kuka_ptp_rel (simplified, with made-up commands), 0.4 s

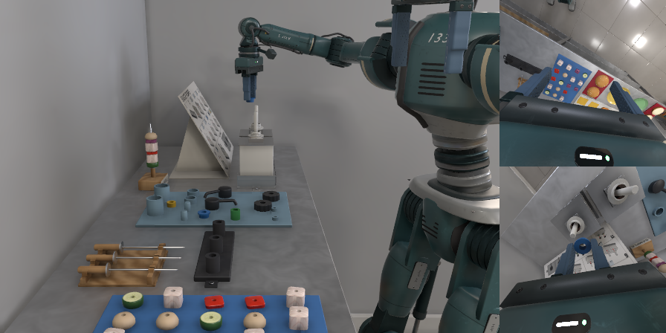R joints 119 96 -104 90 -93 105 -145, 328 -590 1125, -1 0 -100, 66 75 -1, 30. L joints 149 67 -116 106 119 -112 39, 351 348 1294, 0 0 -100, 0 100 0, 110. Torso joints 492. Base. Camera 763 942 1341, -26 -93 -27, -96 27 0

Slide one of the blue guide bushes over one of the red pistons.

R: PTP_REL {A1 -0.46, A2 3.14, A3 0.95, A4 2.13, A5 -0.57, A6 0.82, A7 -0.94}
R: GRIP(25.0)
L: PTP_REL {A1 -0.08, A2 -0.08, A3 -0.03, A4 -0.10, A5 -0.02, A6 0.05, A7 -0.06}
